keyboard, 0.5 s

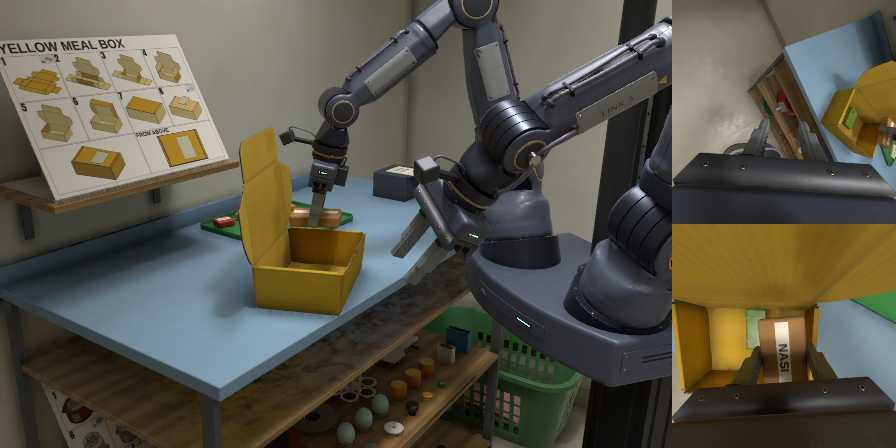R -39 401 1276, -20 98 3, 9 -1 100, 58. L 100 331 846, -52 82 23, -28 -42 86, 40. Base. Camera 1346, 0 31 95, 100 -1 0

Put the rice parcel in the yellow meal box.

R> a35 f27 s113 e6 x4 L> s1
